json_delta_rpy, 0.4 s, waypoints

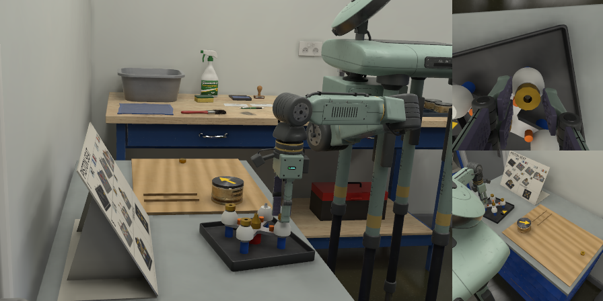R 502 463 955, 0 0 -100, 6 100 0, 31. Base. Camera 874 1636 1415, -18 -95 -25, -98 18 5

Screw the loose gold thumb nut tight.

{"arm": {"position": {"x": -0.6, "y": 0.2, "z": -0.4}, "rotation": {"roll": 0.0, "pitch": 0.0, "yaw": -20.6}, "grip": 0.14}, "base": {"forward": 0.1, "left": 0.0, "turn_left": 0.0}}
